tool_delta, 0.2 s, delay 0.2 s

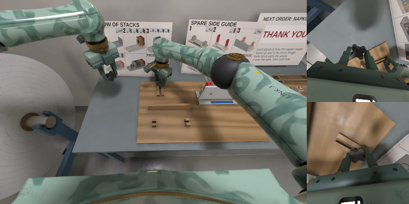R 39 479 468, -1 100 -1, -72 0 69, 41. L -189 340 378, -1 100 0, 69 1 72, 41. Base. Camera 1386, 0 82 57, 100 0 0

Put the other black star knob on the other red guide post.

R498488459500500497491 L499502500500500500492 B500500500
